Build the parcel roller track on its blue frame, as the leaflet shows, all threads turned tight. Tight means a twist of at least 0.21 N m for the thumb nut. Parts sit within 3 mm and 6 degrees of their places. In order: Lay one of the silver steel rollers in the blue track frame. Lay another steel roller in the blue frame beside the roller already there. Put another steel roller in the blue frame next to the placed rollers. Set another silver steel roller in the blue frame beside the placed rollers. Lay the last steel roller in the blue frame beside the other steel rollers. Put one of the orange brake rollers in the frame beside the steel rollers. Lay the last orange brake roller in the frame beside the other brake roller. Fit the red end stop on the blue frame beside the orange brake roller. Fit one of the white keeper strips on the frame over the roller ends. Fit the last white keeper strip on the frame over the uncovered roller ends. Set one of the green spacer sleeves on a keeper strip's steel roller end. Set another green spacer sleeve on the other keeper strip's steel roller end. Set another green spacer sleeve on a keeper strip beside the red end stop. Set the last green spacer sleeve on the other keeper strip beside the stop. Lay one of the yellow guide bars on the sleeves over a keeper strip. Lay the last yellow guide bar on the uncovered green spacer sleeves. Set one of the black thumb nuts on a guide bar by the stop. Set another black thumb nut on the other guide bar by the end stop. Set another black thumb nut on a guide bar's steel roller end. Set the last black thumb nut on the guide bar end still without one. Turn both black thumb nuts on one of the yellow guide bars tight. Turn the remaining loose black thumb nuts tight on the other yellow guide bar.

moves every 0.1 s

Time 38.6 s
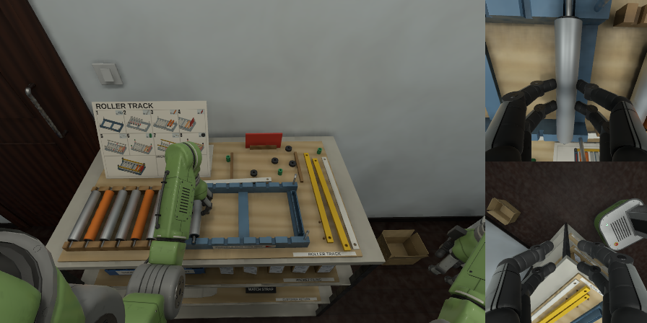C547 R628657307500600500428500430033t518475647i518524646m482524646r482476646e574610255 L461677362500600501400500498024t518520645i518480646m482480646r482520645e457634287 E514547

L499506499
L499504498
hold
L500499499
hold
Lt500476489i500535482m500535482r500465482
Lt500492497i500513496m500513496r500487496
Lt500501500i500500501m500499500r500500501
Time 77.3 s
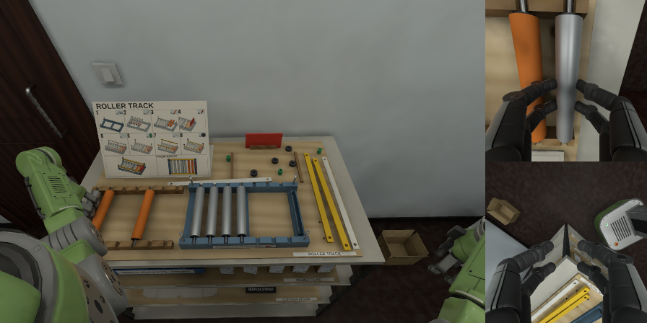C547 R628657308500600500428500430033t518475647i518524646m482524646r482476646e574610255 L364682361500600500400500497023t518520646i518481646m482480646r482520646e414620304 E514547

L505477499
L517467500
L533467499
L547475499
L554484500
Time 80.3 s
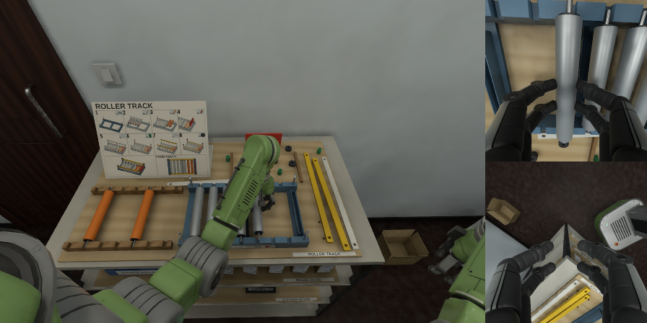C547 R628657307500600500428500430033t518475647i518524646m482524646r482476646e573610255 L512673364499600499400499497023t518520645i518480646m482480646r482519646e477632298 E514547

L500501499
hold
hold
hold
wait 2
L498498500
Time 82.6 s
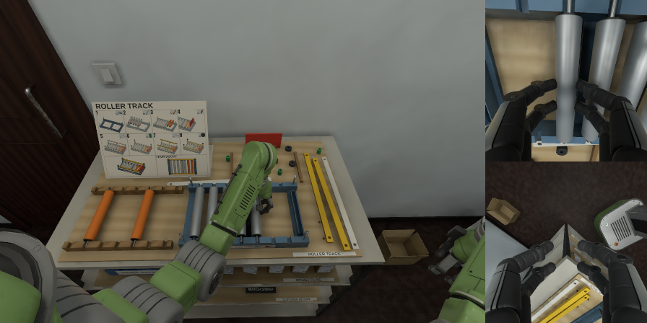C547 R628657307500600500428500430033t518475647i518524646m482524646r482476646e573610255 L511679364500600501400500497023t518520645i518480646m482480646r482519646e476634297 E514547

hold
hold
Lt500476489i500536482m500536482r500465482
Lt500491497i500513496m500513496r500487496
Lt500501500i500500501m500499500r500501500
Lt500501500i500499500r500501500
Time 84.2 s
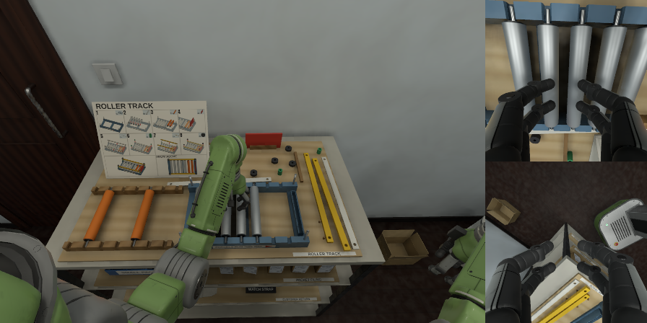C547 R628657308500600500428500430033t518475647i518524646m482524646r482476646e574610255 L488671363500600501400500497032t518524646i518476646m482476646r482524646e466635293 E514547

L444501498
L444501498
L444501497
L444502497500499500500t500501500
L444502497
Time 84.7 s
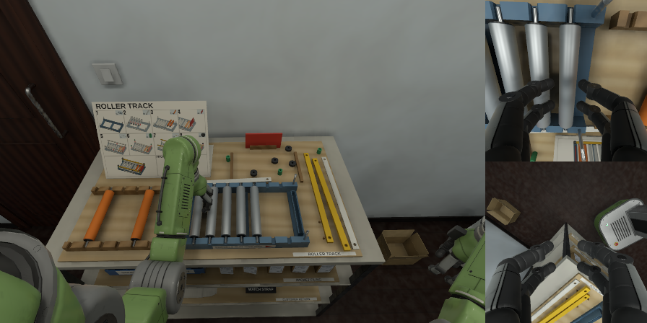C547 R628657308500600500428500430033t518475647i518524646m482524646r482476646e574610255 L459672362501600501400501497033t518525647i518475647m482475646r482525646e456635289 E514547

L444502498
L444503498
L445504497
L445504497499500501500
L448504497
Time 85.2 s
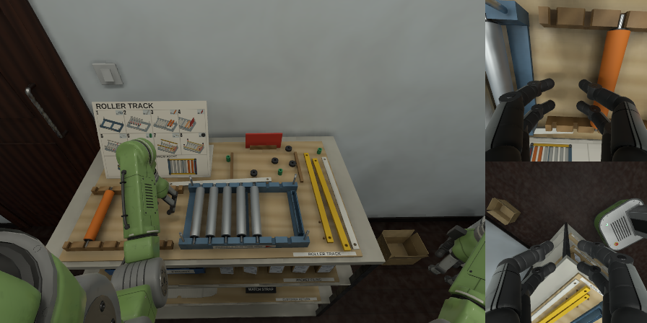C547 R628657308500600500428500430033t518475647i518524646m482524646r482476646e574610255 L429674362501600500400501497034t518525647i518475647m482475646r482525646e446635290 E514547

L453504498
L464502498
L475501498
L488500498
hold
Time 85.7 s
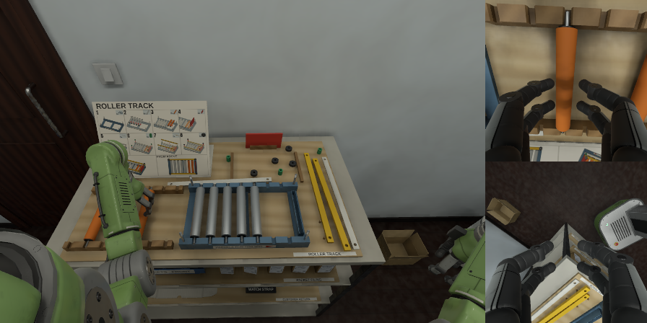C547 R628657308500600500428500430033t518475647i518524646m482524646r482476646e574610255 L413676361501600500400501497034t518525647i518475647m482475646r482525646e440634292 E514547

hold
hold
hold
hold
Le502491497
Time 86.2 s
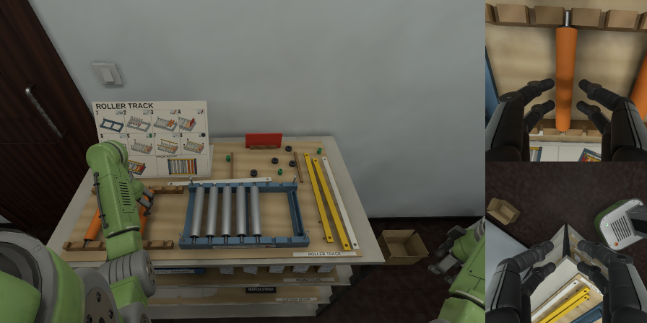C547 R628657308500600500428500430033t518475647i518524646m482524646r482476646e574610255 L413676361500600500400500497034t518525647i518475647m482475646r482525646e440634292 E514547

Le502491497
L501499499
hold
hold
hold
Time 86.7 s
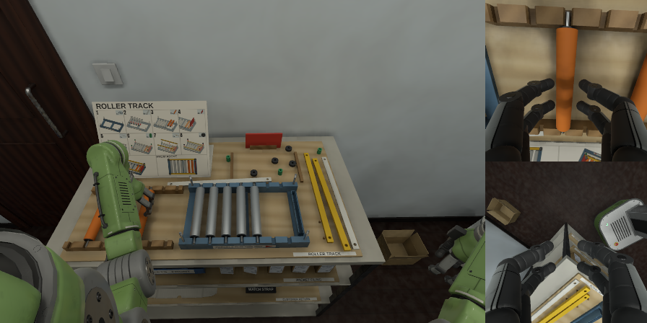C547 R628657308500600500428500430033t518475647i518524646m482524646r482476646e574610255 L413676361500600500400500497034t518525647i518475647m482475646r482525646e441632292 E514547

L501504502501501500500
L503509504
L502511503
L501511500
L500511499
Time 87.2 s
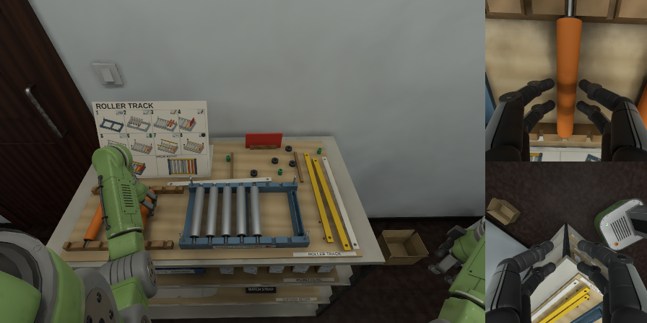C547 R628657308500600500428500430033t518475647i518524646m482524646r482476646e574610255 L414680362500600500400500498034t518525647i518475647m482475646r482525646e441634292 E514547

L500509498
L499505499
hold
L500499499
hold
Lt500497500i500504500m500502500r500498500
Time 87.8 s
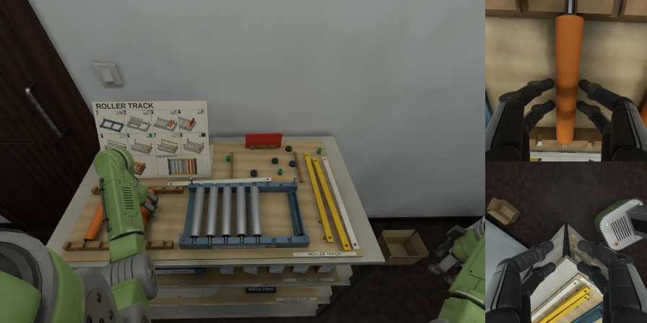C547 R628657308500600500428500430033t518475647i518524646m482524646r482476646e574610255 L414683362500600500400500497034t518525647i518475647m482475646r482525646e441635291 E514547

Lt500494500i500506500m500505500r500496500
L500500499
L500501499t500500499i500501499m500505500r500499500
Lt500487495i500519493m500517494r500483494
L500501499t500474488i500536482m500534483r500466484
Lt500464482i500546471m500545472r500454472
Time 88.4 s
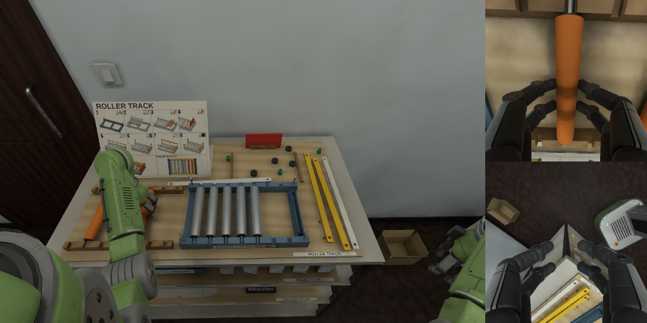C547 R628657308500600500428500430033t518475647i518524646m482524646r482476646e574610255 L414683362500600500400500498026t518522646i518480646m482480646r482522646e441635292 E514547

hold
Lt500466482
L500498499t500467482
L500488499
L502475499
L513465499
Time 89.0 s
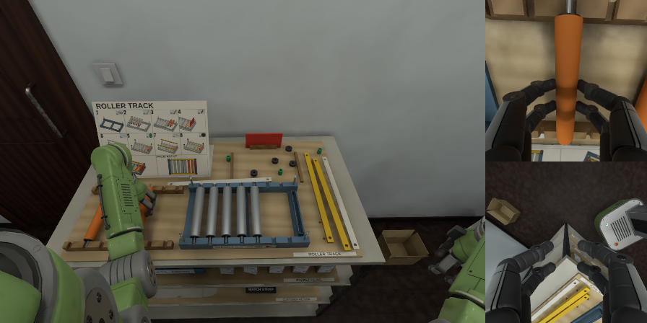C547 R628657307500600500428500430033t518475647i518524646m482524646r482476646e574610255 L414677362500600500400500497024t518521646i518480646m482480646r482520646e441633292 E514547

L527462499
L540466500
L548473501
L552477500
L553478500
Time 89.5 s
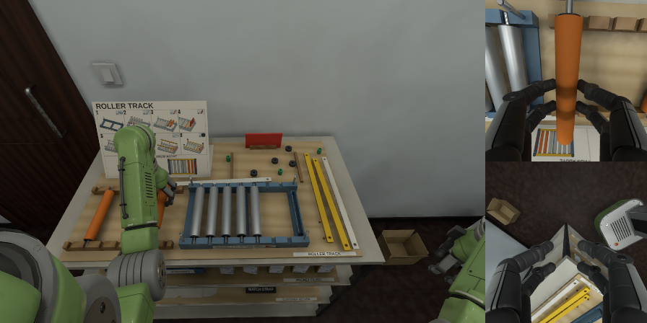C547 R628657308500600500428500430033t518475647i518524646m482524646r482476646e574610255 L437662363500600501400500497024t518521646i518480646m482480646r482520646e448627291 E514547

L553481500
L553485500
L554493500
L555502500
L555508500
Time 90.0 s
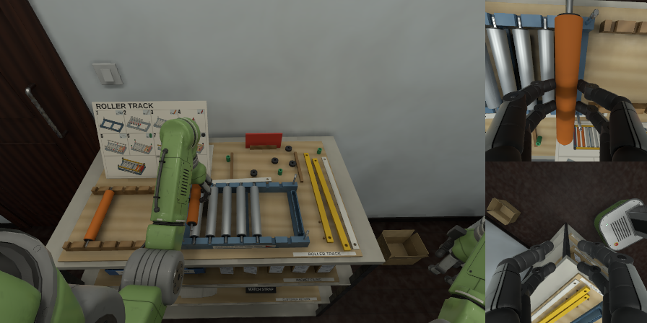C547 R628657308500600500428500430033t518475647i518524646m482524646r482476646e574610255 L465659363500600500400500497024t518521646i518480646m482480646r482520646e457624291 E514547

L554509500
L554509500
L554509500
L554509500
L554509500
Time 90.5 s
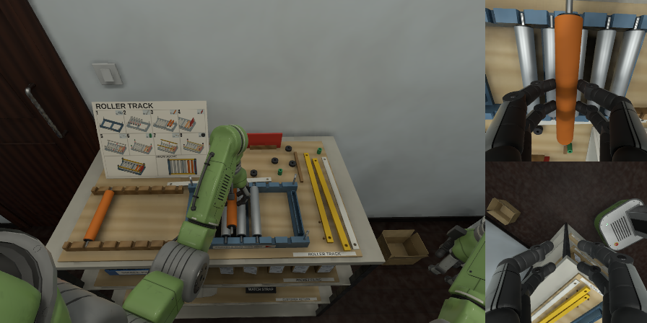C547 R628657307500600500428500430033t518475647i518524646m482524646r482476646e573610255 L494665364500600500400500497024t518520646i518480646m482480646r482520646e468629295 E514547

L553509500
L553508500
L549510500
L544512500
L531512500
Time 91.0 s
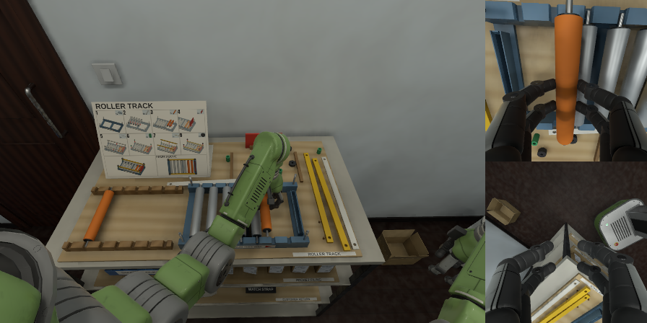C547 R628657307500600500428500430033t518475647i518524646m482524646r482476646e573610255 L518670364499600500400499497024t518520646i518480646m482480646r482520646e480630300 E514547

L519511500
L507506499
L500501499
hold
hold
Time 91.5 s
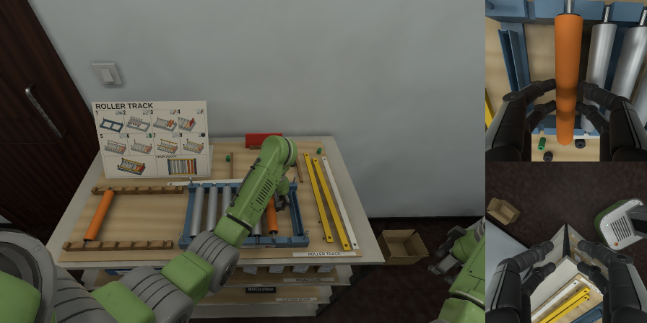C547 R628657307500600500428500430033t518475647i518524646m482524646r482476646e573610255 L523674364500600500400500497024t518520646i518480646m482480646r482520646e483630301 E514547

hold
Le500482499
hold
L498498500
hold
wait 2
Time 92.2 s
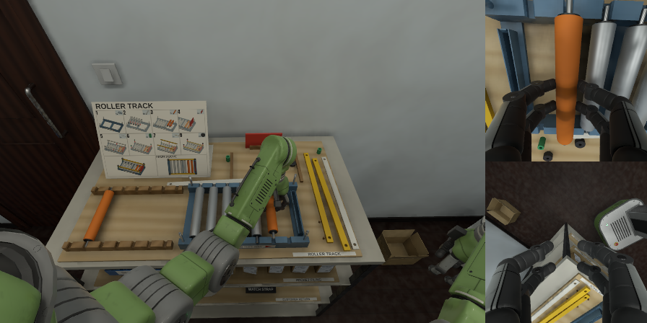C547 R628657307500600500428500430033t518475647i518524646m482524646r482476646e573610255 L523674364500600500400500498024t518520646i518480646m482480646r482520646e482630301 E514547

L498505498
L498510498
L498511498
L499507499
L499507499
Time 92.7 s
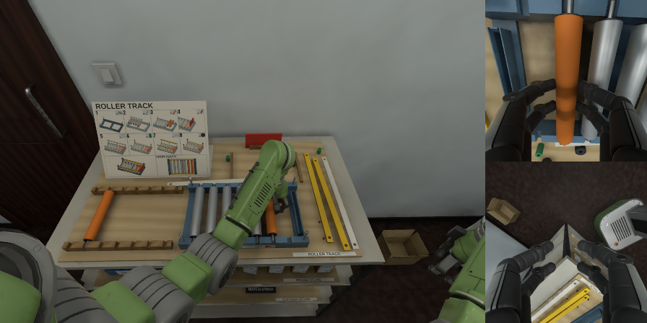C547 R628657307500600500428500430033t518475647i518524646m482524646r482476646e573610255 L523678364500600500400500498024t518520646i518480646m482480646r482520646e482631300 E514547

L499506499501500500500
L498504499
L498503498
hold
hold
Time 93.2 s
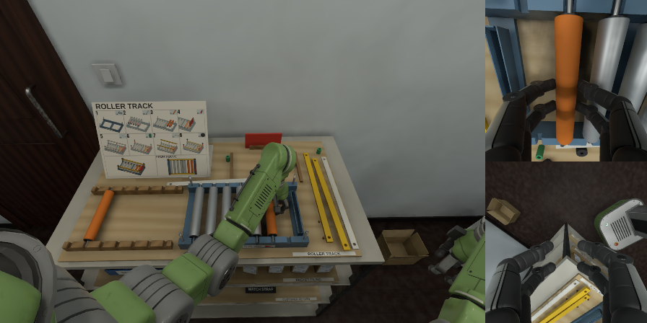C547 R628657308500600500428500430033t518475647i518524646m482524646r482476646e573610255 L523679364500600502400500498024t518520646i518480646m482480646r482520646e482632300 E514547

Lt500468483m500544472
hold
hold
hold
hold
hold
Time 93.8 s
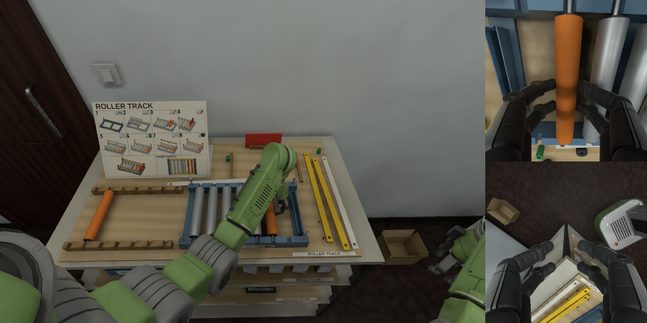C547 R628657308500600500428500430033t518475647i518524646m482524646r482476646e573610255 L523679364499600502400499498024t518520646i518480646m482480646r482520646e482632300 E514547

L497496499
L496490498
L497486499499499499500
L498485499
L498490499
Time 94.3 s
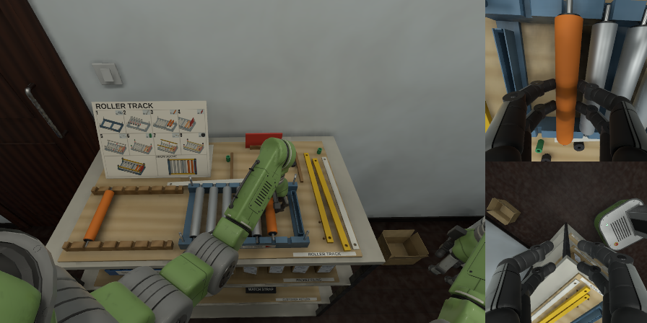C547 R628657307500600500428500430033t518475647i518524646m482524646r482476646e573610255 L523675364500600501400500497024t518520646i518480646m482480646r482520646e482631300 E514547

hold
hold
hold
L500503500
L501507500
L501508500
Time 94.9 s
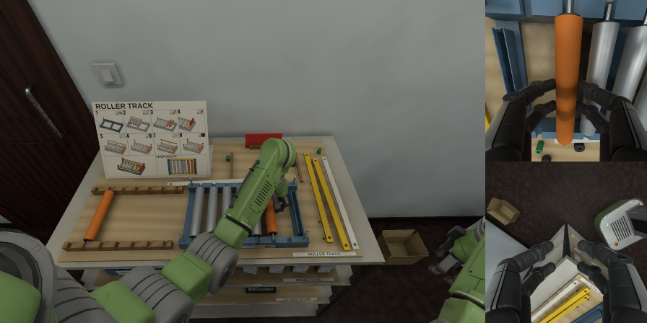C547 R628657307500600500428500430033t518475647i518524646m482524646r482476646e573610255 L523676364500600500400500497024t518520646i518480646m482480646r482520646e482631300 E514547

L500507499
L499507498
L498506499
L498503499
hold
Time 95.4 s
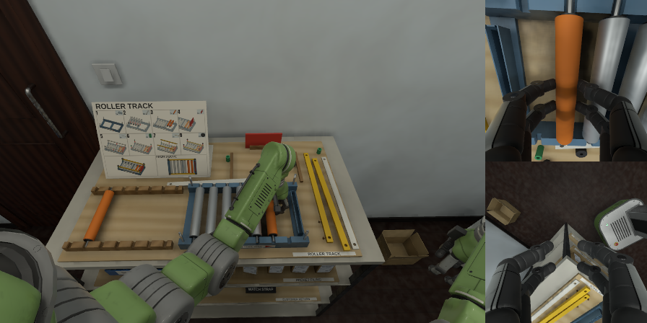C547 R628657308500600500428500430033t518475647i518524646m482524646r482476646e573610255 L523679364500600501400500497024t518521646i518480646m482480646r482520646e482632300 E514547

hold
hold
hold
hold
hold
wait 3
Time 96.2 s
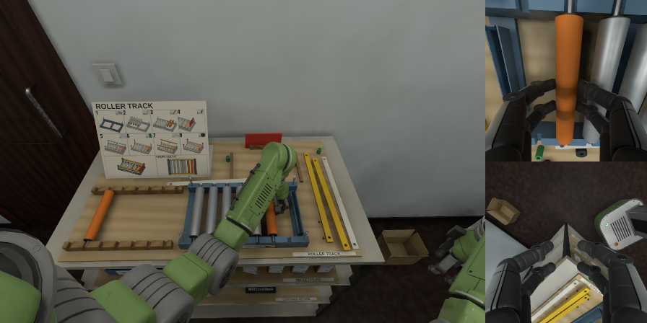C547 R628657308500600500428500430033t518475647i518524646m482524646r482476646e573610255 L523679364499600501400500497024t518520646i518480646m482480646r482520646e482632300 E514547

L497496499
L497490499
L497485499
L498485498
L498490498
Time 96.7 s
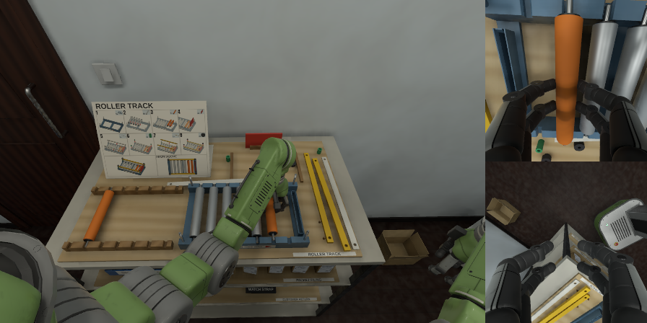C547 R628657307500600500428500430033t518475647i518524646m482524646r482476646e573610255 L523675364500600500400500497024t518520646i518480646m482480646r482520646e482631300 E514547

hold
L499498499499500500500
hold
L499499500
hold
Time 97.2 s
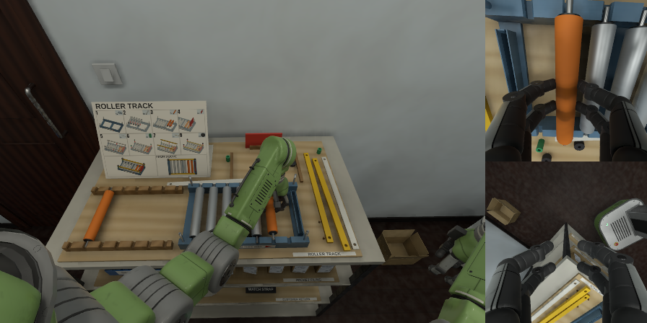C547 R628657307500600500428500430033t518475647i518524646m482524646r482476646e573610255 L523674364500600500400500497024t518520646i518480646m482480646r482520646e482630300 E514547

L499503500t500468484i500545472m500545471
L500508500501500500500
L499509500
L499507499
L499506499
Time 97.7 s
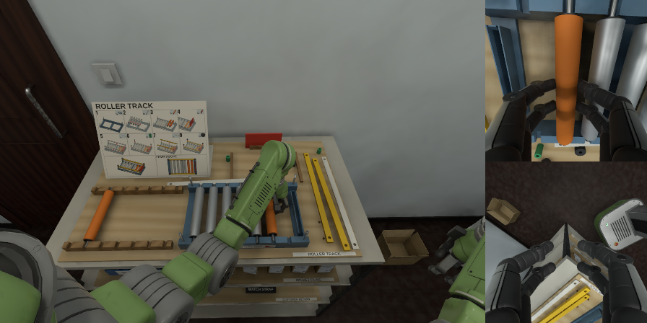C547 R628657307500600500428500430033t518475647i518524646m482524646r482476646e573610255 L523679364500600500400500497024t518521646i518480646m482480646r482520646e482631300 E514547

L499506499
L498504499
hold
hold
hold
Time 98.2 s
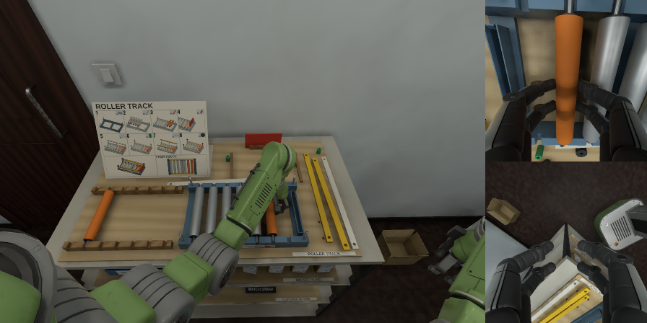C547 R628657308500600500428500430033t518475647i518524646m482524646r482476646e573610255 L523679365499600501400499497024t518520646i518480646m482480646r482520646e482631300 E514547

hold
hold
hold
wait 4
L498499499500500500500
hold
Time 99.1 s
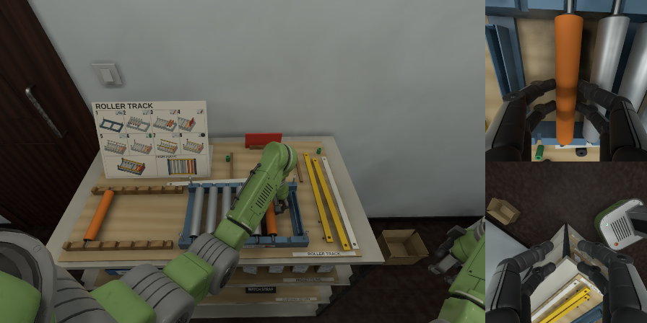C547 R628657308500600500428500430033t518475647i518524646m482524646r482476646e573610255 L523679365498600501400498497024t518520646i518480646m482480646r482520646e482631300 E514547

hold
hold
L499499499500500500500
hold
hold
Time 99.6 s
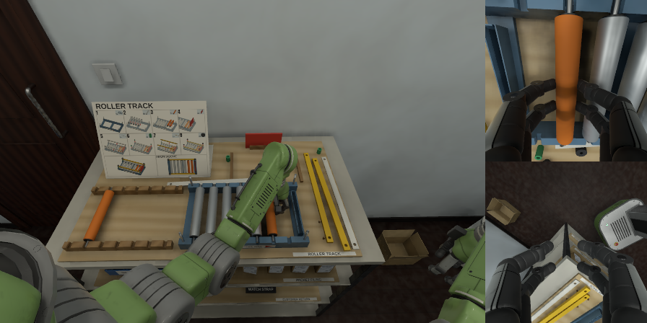C547 R628657307500600500428500430033t518475647i518524646m482524646r482476646e573610255 L523679364498600501400498497024t518520646i518480646m482480646r482520646e483631300 E514547

hold
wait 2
L499498499500500500500
hold
L499499499t500472487i500540478m500540477r500461478
Lt500488496i500518494m500519493r500482494
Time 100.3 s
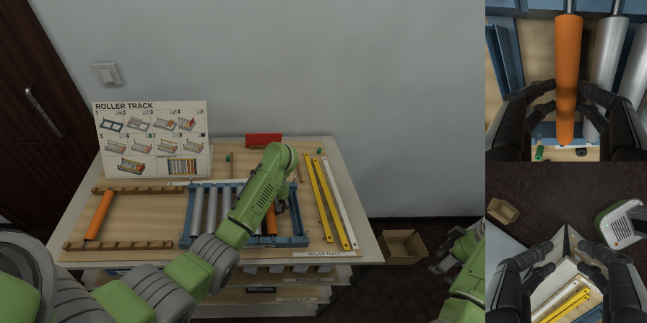C547 R628657307500600500428500430033t518475647i518524646m482524646r482476646e573610255 L523679364498600501400498497024t518521646i518480646m482480646r482520646e483631300 E514547

Lt500501500i500500501m500500501r500500501
Lt500501500i500499500m500499500r500501500
Lt500501499i500499499m500499499r500501499
Lt500501499i500499499m500500499r500501499
Lt500501500
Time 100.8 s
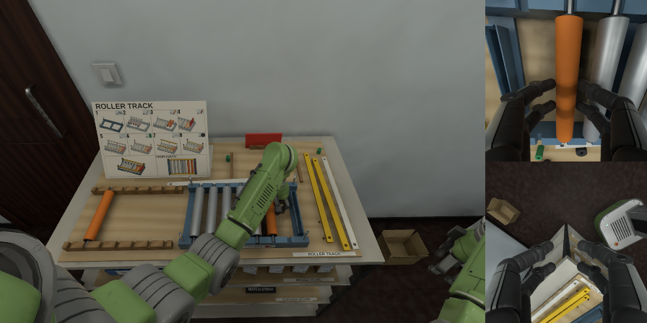C547 R628657307500600500428500430033t518475647i518524646m482524646r482476646e573610255 L523679364498600501400498497030t518523646i518477646m482477646r482523646e483631300 E514547

L495490499499500498500
L489479499
L473478498i500499500m500499500
L455486497r500501500
L445494497t500501500i500498500m500498500
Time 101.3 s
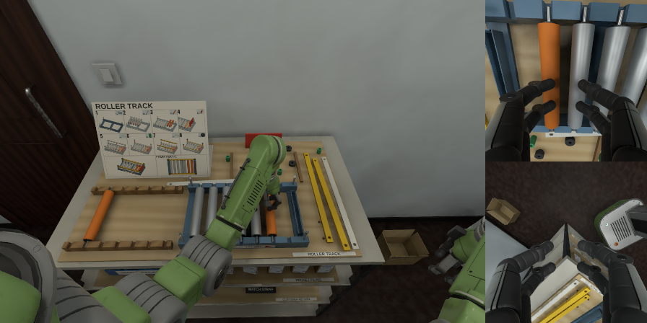C547 R628657307499600500428499430033t518475647i518524646m482524646r482476646e573610255 L513672364500600501400500497031t518524646i518476646m482477646r482523646e477632298 E514547

L441498498r500502501
L441501498i500499500
L442502497
L442502497
L442501497
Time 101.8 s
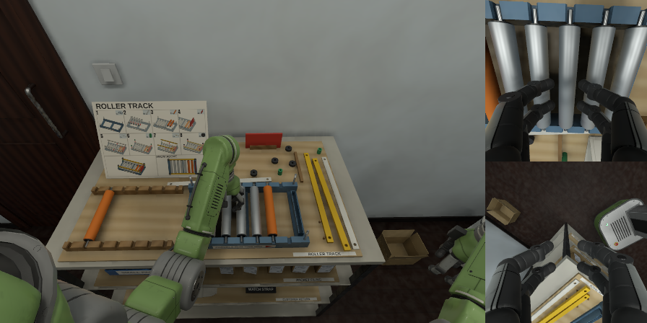C547 R628657308500600500428500430033t518475647i518524646m482524646r482476646e574610255 L483672363500600501400500497034t518525646i518475646m482475646r482525647e464635292 E514547

L442501497500499500500
L442501497
L442501497
L443501498
L443502497
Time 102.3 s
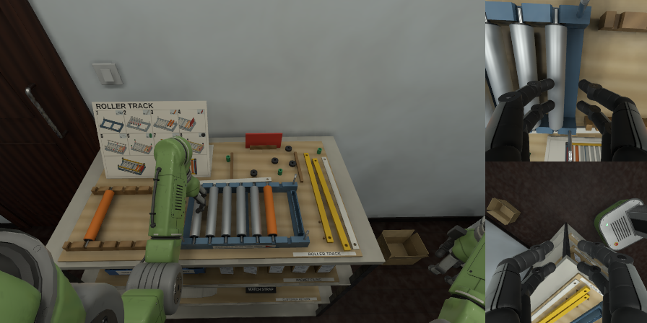C547 R628657308500600500428500430033t518475647i518524646m482524646r482476646e574610255 L453673362501600501400501497034t518525646i518475646m482475646r482525647e454636289 E514547

L443501497
L443502497499500501500
L443502498
L443502498
L443502497
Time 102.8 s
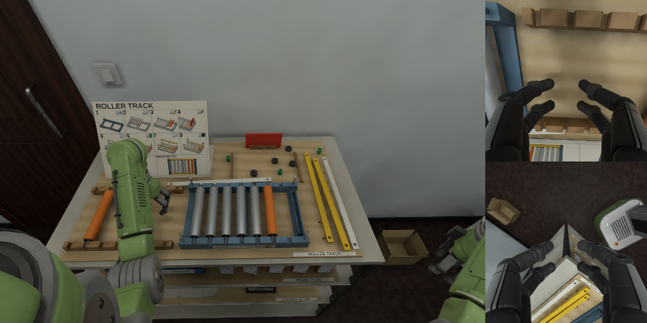C547 R628657308500600500428500430033t518475647i518524646m482524646r482476646e574610255 L423674361501600500400501497034t518525646i518475646m482475646r482525647e444634291 E514547

L443501497
L444501497
L444501497
L444502497
L446502498
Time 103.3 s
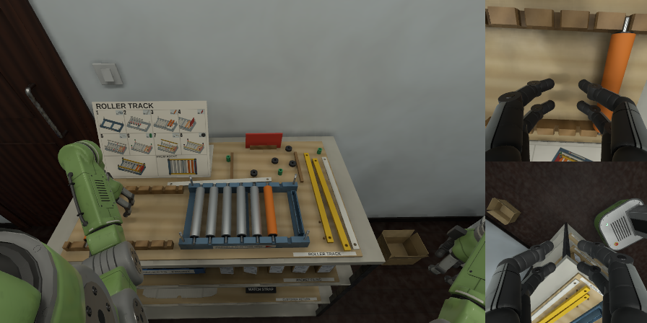C547 R628657308500600500428500430033t518475647i518524646m482524646r482476646e574610255 L396675360501600499400501497034t518525646i518475646m482475646r482525647e431630296 E514547

L450501498
L461501498
L473501498
L486500498
Le497489500
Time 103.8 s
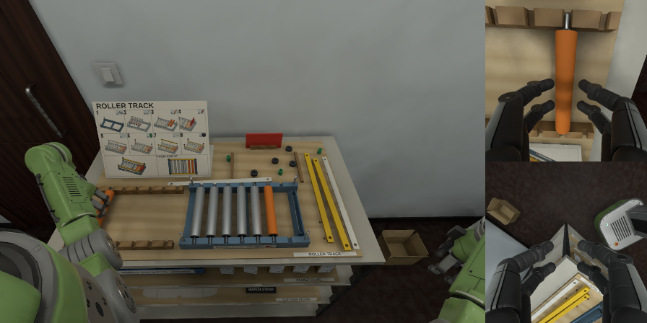C547 R628657308500600500428500430033t518475647i518524646m482524646r482476646e574610255 L375676359501600499400501497034t518525646i518475646m482475646r482525647e422626299 E514547

Le500490500
L502499499500500500500
hold
hold
hold
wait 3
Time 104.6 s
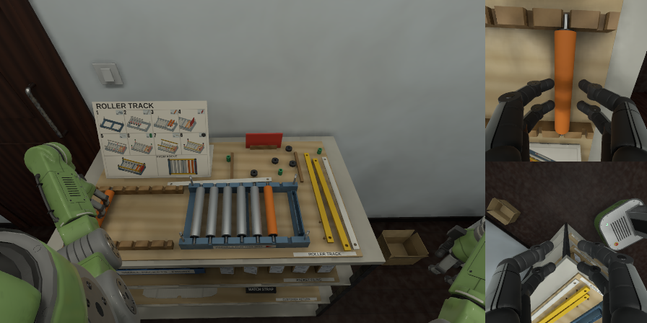C547 R628657308500600500428500430033t518475647i518524646m482524646r482476646e574610255 L375676359501600499400501497034t518525646i518475646m482475646r482525647e422625299 E514547

L503502503
L505505507501501501500
L504509506
L502511501
L501510499
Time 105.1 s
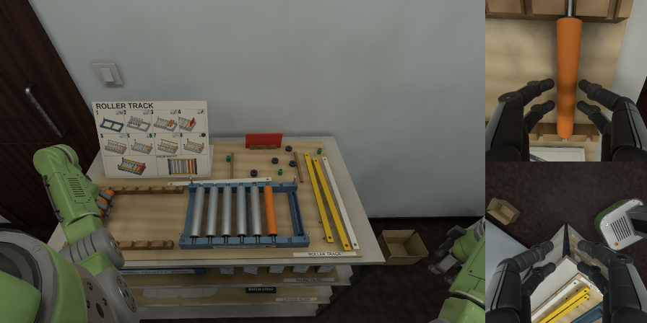C547 R628657308500600500428500430033t518475647i518524646m482524646r482476646e574610255 L376681362500600500400500497034t518525646i518475646m482475646r482525647e422626300 E514547

L500509498
L500505499
hold
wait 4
L502499498
hold
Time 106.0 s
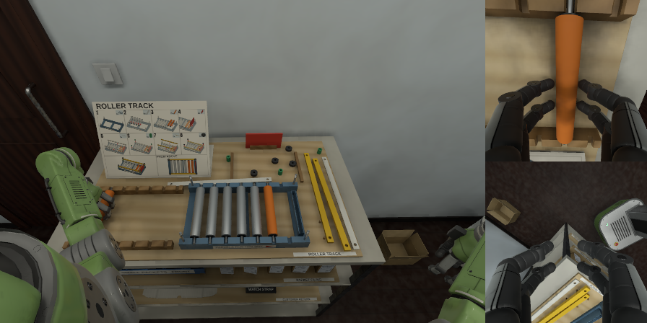C547 R628657308500600500428500430033t518475647i518524646m482524646r482476646e574610255 L376683362500600500400500497034t518525646i518475646m482475646r482525647e423627300 E514547

hold
hold
hold
Lt500496500i500505500m500504500r500495500
hold
L500500499t500501500m500504500r500495500
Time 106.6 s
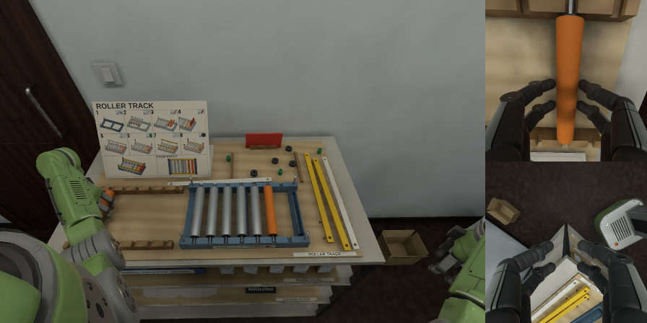C547 R628657308500600500428500430033t518475647i518524646m482524646r482476646e574610255 L377683362500600500400500498029t518524646i518478647m482477646r482523647e423627300 E514547

Li500501500m500504500r500500499
Lt500487496i500518494m500517494r500481493
Lt500474490i500534483m500534484r500464482
L501500499t500465482i500545471m500544471r500452470
Lt500467483m500544472r500454471
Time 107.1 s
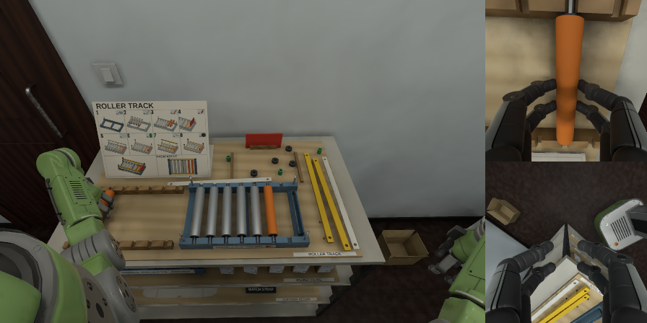C547 R628657308500600500428500430033t518475647i518524646m482524646r482476646e574610255 L376683362500600500400500497025t518522646i518481646m482480646r482521646e423627300 E514547

hold
Li500544472
L501493499
L501481499
L509470499
L523465499
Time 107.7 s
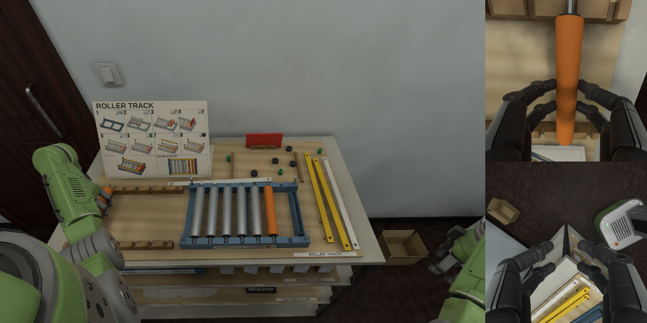C547 R628657307500600500428500430033t518475647i518524646m482524646r482476646e574610255 L377679361500600500400500498024t518521646i518481646m482480645r482521646e424626299 E514547

L538469499
L548476500
L554484500
L555487500
L555488501
